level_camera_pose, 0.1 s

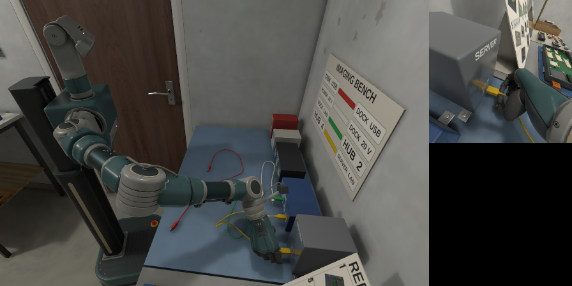R 189 661 328, 44 90 -7, -4 -6 -100, 0, tips 18 38 105, 20 54 107, 6 44 70, -10 40 62, -21 40 56. Base. Camera 1509, -1 59 81, 100 1 0
R547665332544590493496494400000t500500500i500500500m500500500r500500500l500500500 B500500500

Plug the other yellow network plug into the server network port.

R549665332544590493496494400000t502513493i502487492m500500497r500500497l500500498
